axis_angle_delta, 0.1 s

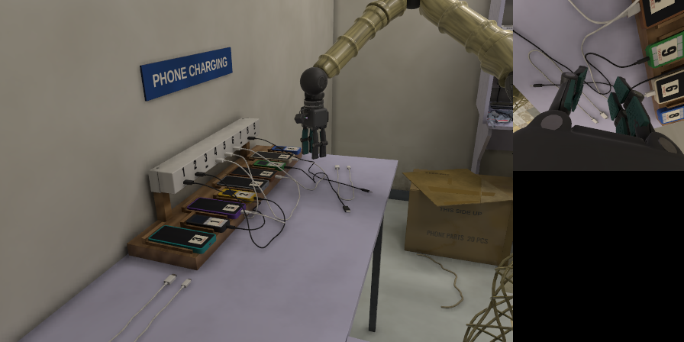R 623 -478 916, 0 1 -100, 37 -93 -1, 48. Base. Camera 901 799 1356, -6 -93 -36, -100 8 -5

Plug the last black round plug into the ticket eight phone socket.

position: -2.1 1.3 -0.5; rotation: 0.00 0.00 1.00 18.5
base: 0.0 0.0 0.0
